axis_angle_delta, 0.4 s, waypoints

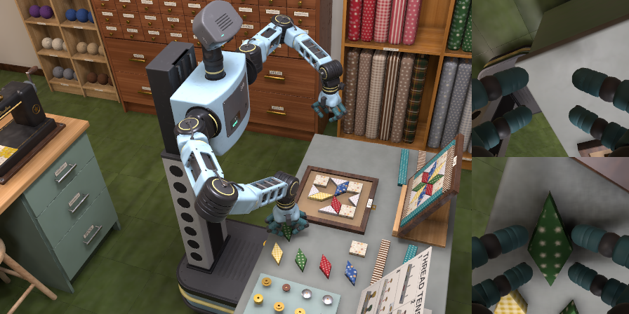R 345 -202 3, 0 0 -100, 89 46 0, 30, tips 19 -23 109, 19 23 110, -19 23 109, -19 -23 109. L 349 341 85, 0 0 -100, 92 -39 0, 30, tips 19 23 109, 19 -23 109, -19 -23 109, -19 24 110. Base. Camera 704 -1212 1250, -35 68 -64, 92 38 -10

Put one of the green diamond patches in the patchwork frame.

right position: 0.0 0.1 0.0; rotation: 0.44 -0.42 0.79 0.4; gripper: 1.9; thumb: 0.0 0.5 0.0; index: 0.0 -0.6 0.0; middle: 0.0 -0.5 0.0; ring: 0.0 0.5 0.0
left position: 0.0 0.1 0.0; rotation: 0.20 -0.97 0.16 0.3; gripper: 3.0; thumb: 0.0 0.0 0.0; index: 0.0 0.0 0.0; middle: 0.0 0.0 0.0; ring: 0.0 0.0 0.0
base: 0.0 0.0 0.0
